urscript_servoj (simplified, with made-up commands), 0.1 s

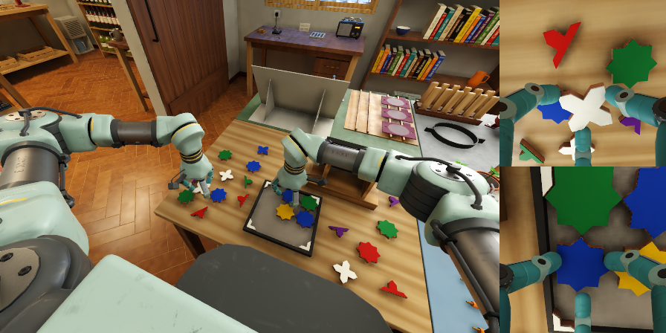R joints 80 1 -99 75 -130 95 76, 512 59 29, 5 -3 -100, -88 47 -6, 49, tips 0 -32 146, 28 16 146, -28 16 146. L joints 79 66 -94 120 -130 96 139, 399 335 65, 0 0 -100, -40 92 0, 50, tips 0 33 146, 29 -17 147, -28 -16 146. Torso joints 367. Base. Head 23 47. Camera 99 34 601, 62 26 -74, 39 -92 0
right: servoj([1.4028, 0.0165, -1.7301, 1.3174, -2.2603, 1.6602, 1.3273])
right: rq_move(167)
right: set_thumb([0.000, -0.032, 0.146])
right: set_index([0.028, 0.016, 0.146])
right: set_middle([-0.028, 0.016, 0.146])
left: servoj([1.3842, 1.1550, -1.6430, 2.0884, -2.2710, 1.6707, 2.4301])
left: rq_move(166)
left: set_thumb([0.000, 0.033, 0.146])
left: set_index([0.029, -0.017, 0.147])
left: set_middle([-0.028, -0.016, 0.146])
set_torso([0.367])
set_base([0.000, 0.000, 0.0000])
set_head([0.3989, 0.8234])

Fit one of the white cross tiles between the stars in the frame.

right: servoj([1.4005, 0.0210, -1.7291, 1.3204, -2.2529, 1.6498, 1.2982])
right: rq_move(164)
right: set_thumb([0.000, -0.034, 0.147])
right: set_index([0.028, 0.017, 0.146])
right: set_middle([-0.028, 0.017, 0.146])
left: rq_move(193)
left: set_thumb([0.000, 0.024, 0.144])
left: set_index([0.017, -0.009, 0.143])
left: set_middle([-0.019, -0.010, 0.143])
set_base([0.000, 0.000, 0.0003])
